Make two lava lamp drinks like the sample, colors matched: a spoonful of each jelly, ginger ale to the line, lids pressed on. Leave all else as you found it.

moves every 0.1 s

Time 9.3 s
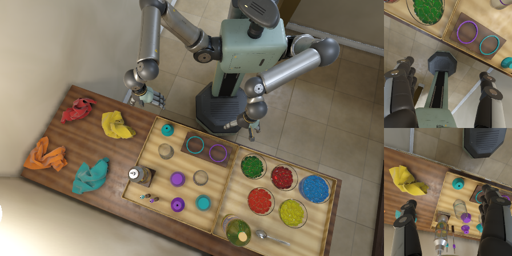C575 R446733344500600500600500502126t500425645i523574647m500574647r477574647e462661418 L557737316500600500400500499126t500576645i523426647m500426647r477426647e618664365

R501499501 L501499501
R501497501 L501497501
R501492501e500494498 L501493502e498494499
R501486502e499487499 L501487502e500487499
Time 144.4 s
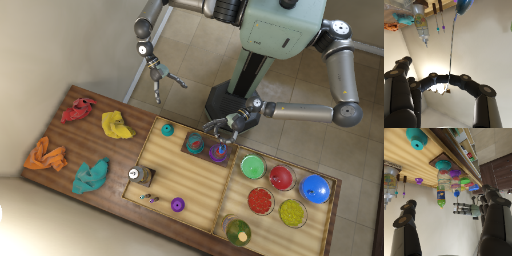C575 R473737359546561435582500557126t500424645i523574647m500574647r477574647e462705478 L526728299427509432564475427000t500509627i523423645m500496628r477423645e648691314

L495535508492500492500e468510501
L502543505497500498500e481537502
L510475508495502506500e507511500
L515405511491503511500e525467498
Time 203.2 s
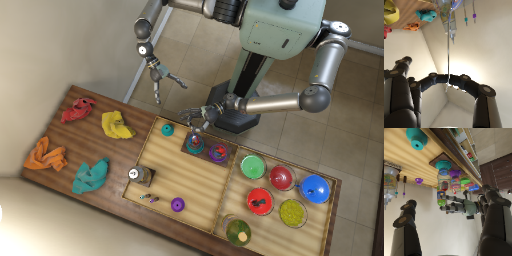C575 R473738359546561435582500557126t500424645i523574647m500574647r477574647e462705478 L495733315415504447549467419000t500508627i523423645m500496629r477423645e612677325

L507465504498501504500e510486499
L494569498505497493500e479546501
L496530499502499498500e489518499
L507432504496504507500e519461502
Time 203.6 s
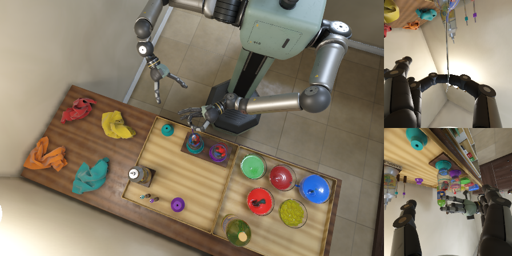C575 R473738359546561435582500557126t500424645i523574647m500574647r477574647e462706478 L495726315414500448549467419000t500508627i523423645m500496629r477423645e612677325

L506467502498501503500e510483499
L497570499504496493500e479546499
L498531500502499497500e488520501
L507432505496504507500e520461501
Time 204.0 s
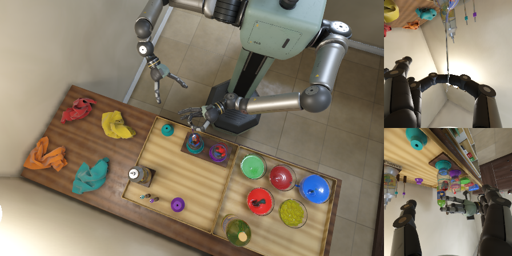C575 R473737359546561435582500557126t500424645i523574647m500574647r477574647e462706479 L496726315414500448549467419000t500508627i523423645m500496629r477422645e612677325

L505469502498501503500e509485499
L495575498505496492500e479550499
L490566496505496491500
L494491498502498496500
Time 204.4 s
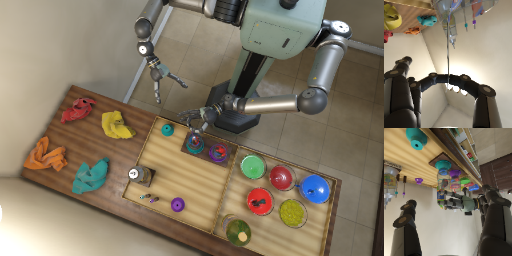C575 R473737359546561435582500557126t500424645i523574647m500574647r477574647e462705478 L493736314416507446549467420000t500508627i523423645m500496629r477422645e611682324

L500465500
L504482502
hold
hold
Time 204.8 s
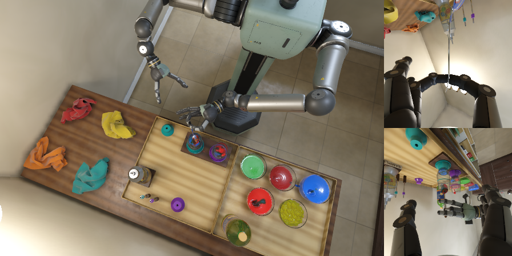C575 R474737359546561435582500557126t500424645i523574647m500574647r477574647e462705478 L494729315416507446549467419000t500508627i523423645m500496629r477422645e617679322

hold
hold
hold
L502499501
